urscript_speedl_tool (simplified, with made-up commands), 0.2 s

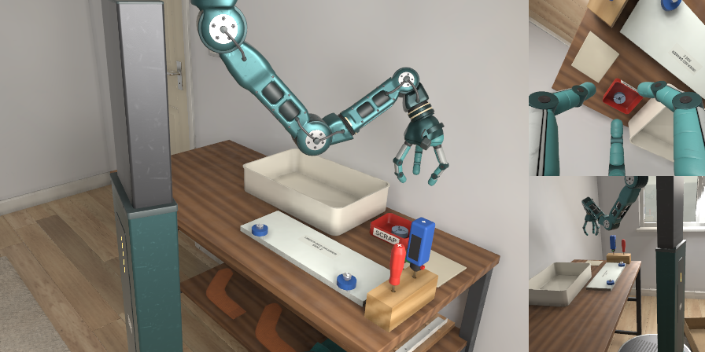R 402 499 1138, 0 100 1, -72 0 70, 63, tips 0 -40 152, 34 20 153, -34 20 153. Base. Camera 1548, 0 41 91, 100 -1 0

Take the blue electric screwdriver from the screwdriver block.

speedl(in_tool([0.201, -0.147, -0.016, 0.01, 0.02, 0.82]), a=5)
rq_move(146)
set_thumb([0.000, 0.000, 0.000])
set_index([0.000, 0.000, 0.000])
set_middle([0.000, 0.000, 0.000])
set_base([0.000, 0.000, 0.00])
